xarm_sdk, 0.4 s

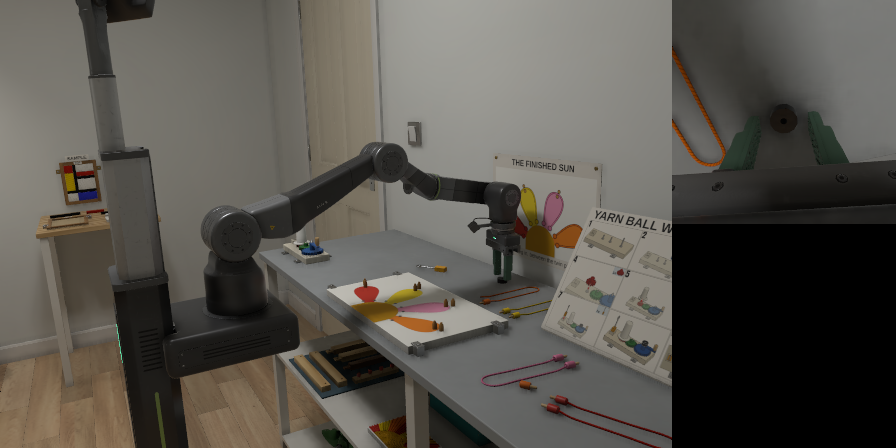R 818 -49 27, -1 0 -100, 19 98 0, 45. Base. Camera -235 -1289 551, 39 89 -22, 91 -41 -6
arm.set_servo_cartesian([818.2, -49.3, 26.6, -179.9, -0.5, 169.0])
arm.set_gripper_position(349)
base.move(0.0, 0.0, 0.0)

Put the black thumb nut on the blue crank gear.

arm.set_servo_cartesian([818.7, -49.2, 15.7, -179.9, -0.4, 168.9])
